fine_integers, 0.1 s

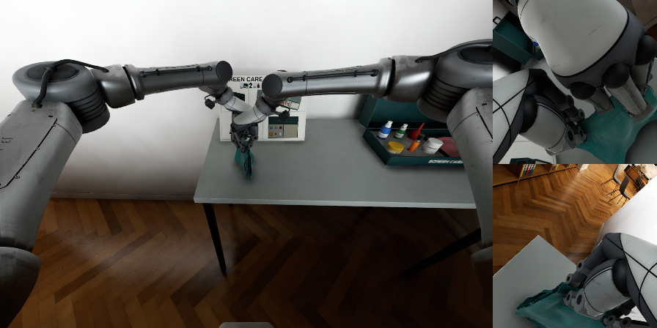R 646 7 142, 4 0 -100, -3 100 0, 0, tips 17 40 134, 26 54 136, 7 56 135, -11 46 61. L 732 7 141, 4 0 -100, -4 100 -1, 0, tips 17 -40 134, 27 -53 135, 7 -54 135, -11 -47 60. Base. Head 0 42. Camera 141 0 523, 74 0 -67, 0 -100 0
64566,651,14249,-423,30981,42,0,1677,3979,13414,2592,5357,13558,747,5612,13531,-1071,4603,6059,73151,708,14072,-695,30985,-66,0,1678,-3979,13404,2720,-5320,13541,706,-5369,13521,-1087,-4682,6029,0,0,0,0,7326

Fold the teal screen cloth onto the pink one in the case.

64778,2250,19353,-153,30647,29,0,2174,7937,11373,1920,3325,12540,501,3712,12370,-1069,4555,6053,73579,2304,19364,-551,30653,-81,0,2174,-7957,11310,1851,-3302,12467,420,-3393,12297,-1086,-4690,6031,5,-8,0,-3,7300
